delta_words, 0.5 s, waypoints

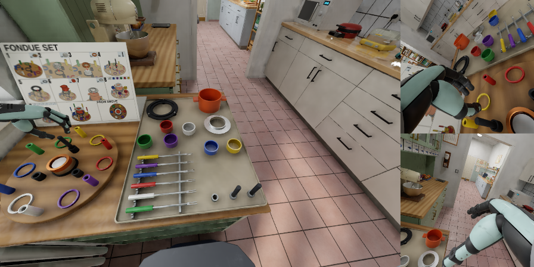R 189 -70 223, -45 84 31, 23 -22 95, 81, tips 13 -10 103, 18 89 104, 3 90 105. L -397 297 250, 5 99 9, -77 10 -63, 24, tips 13 -21 104, 20 -57 105, 5 -58 105. Base. Head -6 36. Camera 428, 2 76 65, 100 -3 0

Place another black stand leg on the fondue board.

R right 0t500500500i500500500 L right 193 up 21 near 51 tipnear 2 cw 16 tipleft 2 close 1t500500500i500500500m500501500 B500500500
